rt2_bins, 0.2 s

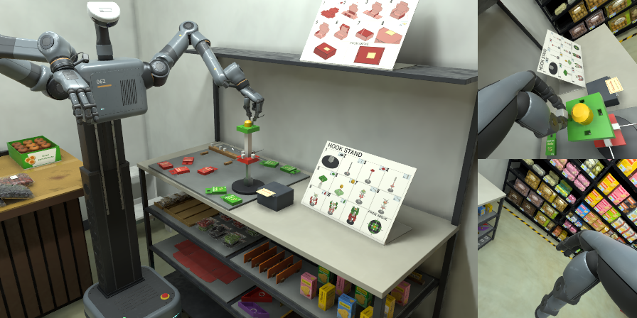R 524 -303 520, 0 0 -100, 100 0 0, 96, tips 17 -13 122, 29 106 123, 6 107 125, -18 107 121. L 439 487 354, 0 1 -100, -94 -34 0, 2, tips 17 -33 124, 24 -56 125, 6 -45 63, -14 -43 56. Base. Camera 1685 -734 806, -69 63 -35, 67 74 -1

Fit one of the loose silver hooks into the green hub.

0 128 128 128 128 128 128 0 128 128 128 128 128 128 128 128 128 128 128 128 128 128 125 128 128 128 255 128 128 128 128 128 128 128 128 128 128 128 128 128 128 128
